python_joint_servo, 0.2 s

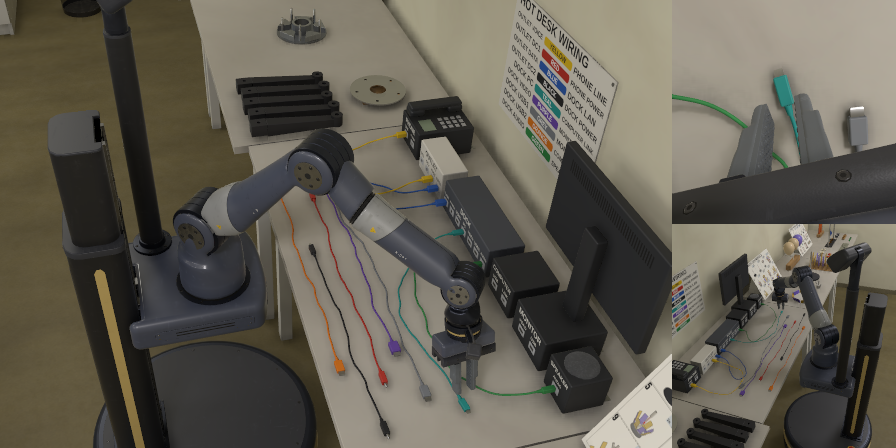R joints 43 52 63 -12 54 47, 479 -439 52, 3 -26 -97, -99 -11 0, 20. Torso joints 383. Base. Camera -38 -1305 1280, 21 73 -65, 96 -26 2
arm.servo_j([0.747, 0.908, 1.094, -0.207, 0.947, 0.814])
arm.gripper.move(0.020)
torso.move(0.383)
base.move(0.000, 0.000, 0.000)

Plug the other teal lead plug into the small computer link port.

arm.servo_j([0.748, 0.911, 1.094, -0.207, 0.945, 0.814])
